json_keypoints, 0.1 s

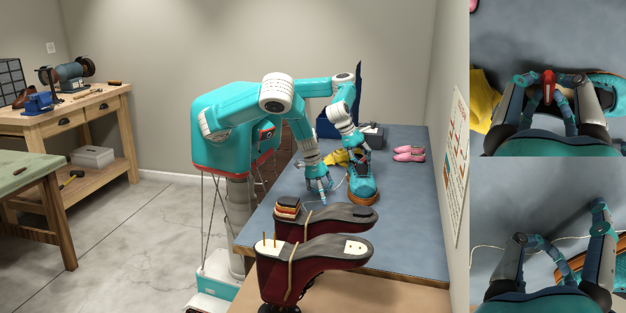R 406 -132 8, 25 9 -96, 90 35 27, 0, tips 0 -4 111, 81 0 119, 0 5 111, -83 0 118. L 512 41 86, 44 18 -88, 85 -41 33, 24, tips 0 19 123, 18 0 124, 0 -18 122, -19 0 122. Base. Camera 759 -1400 668, -45 81 -36, 88 46 -6
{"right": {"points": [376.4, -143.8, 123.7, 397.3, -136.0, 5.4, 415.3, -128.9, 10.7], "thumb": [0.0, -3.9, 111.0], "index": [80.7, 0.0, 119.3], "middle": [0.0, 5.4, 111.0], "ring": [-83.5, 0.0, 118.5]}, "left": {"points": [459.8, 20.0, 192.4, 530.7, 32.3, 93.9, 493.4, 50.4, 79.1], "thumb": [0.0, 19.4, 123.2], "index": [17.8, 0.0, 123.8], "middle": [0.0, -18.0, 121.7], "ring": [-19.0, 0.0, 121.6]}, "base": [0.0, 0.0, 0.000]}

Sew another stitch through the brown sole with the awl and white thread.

{"right": {"points": [375.3, -144.3, 123.1, 396.0, -136.6, 4.7, 414.1, -129.4, 10.0], "thumb": [0.0, -1.0, 108.8], "index": [80.7, 0.0, 119.7], "middle": [0.0, 0.7, 107.7], "ring": [-87.0, 0.0, 115.4]}, "left": {"points": [459.2, 19.3, 190.2, 523.9, 34.6, 89.3, 499.2, 46.7, 79.5], "thumb": [0.0, 14.8, 121.2], "index": [14.5, 0.0, 122.5], "middle": [0.0, 12.0, 101.0], "ring": [11.0, 0.0, 101.9]}}
